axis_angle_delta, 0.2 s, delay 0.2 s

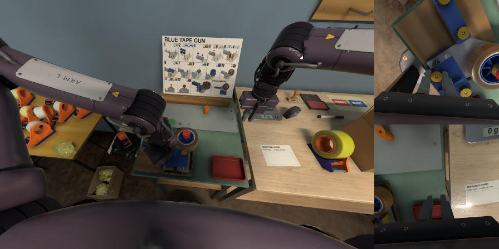R 484 -206 1043, 0 0 -100, 0 -100 0, 16. L 315 112 959, 0 0 -100, 78 -63 0, 22. Base. Head 6 53. Camera 130 8 1438, 60 6 -80, 10 -100 0

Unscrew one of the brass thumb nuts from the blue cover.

right position: 0.0 0.0 0.0
left position: 0.0 -0.1 0.0; rotation: 0.00 0.00 1.00 49.3; gripper: 1.2
base: 0.0 0.0 0.0
head: 0.1 0.0
